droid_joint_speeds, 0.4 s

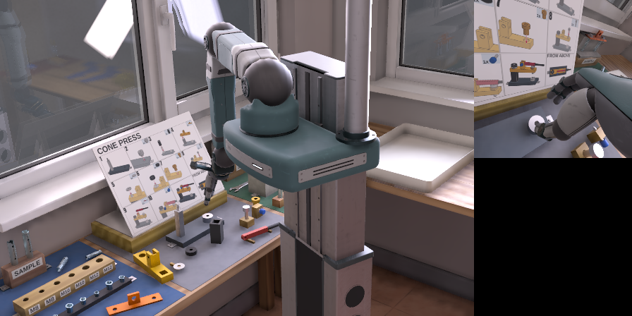R joints 101 79 101 -40 28, -7 -509 105, 26 -16 -95, -54 -84 -1, 49, tips 15 15 124, 24 78 125, 6 79 125. Torso joints 882. Base. Camera 823 1266 1070, -43 -81 -39, -87 49 -5

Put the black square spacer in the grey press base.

[0.00, -0.02, 0.02, 0.00, 0.00, 0.50, 0.000, 0.000, 0.000, 0.000, 0.000, 0.000, 0.000, 0.000, 0.000, 0.000, 0.000, 0.000, 0.000]
